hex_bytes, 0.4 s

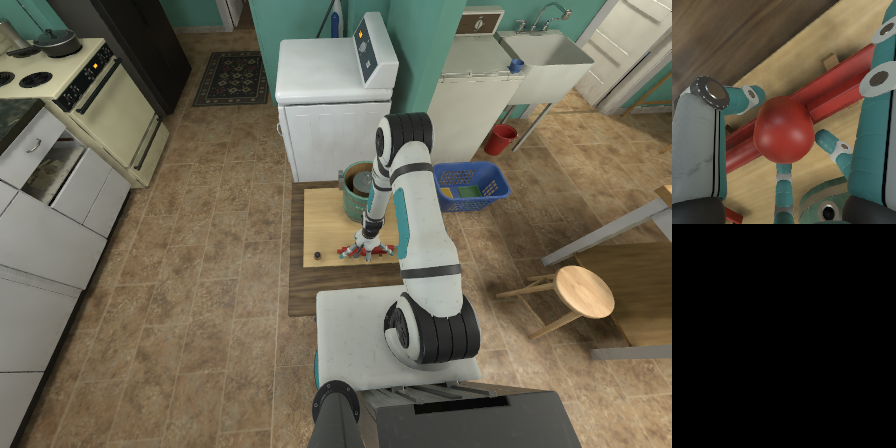R 132 994 453, 0 100 0, -6 0 100, 69, tips 0 -42 146, 110 -36 132, 25 35 146, -25 35 146, -113 -37 129. Base. Camera 1039, 0 86 51, 100 0 0

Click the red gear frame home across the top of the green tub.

801800808800800800A9F80084A7FF8008008007D67BF7FF8277BC8028007FC7F1800800800
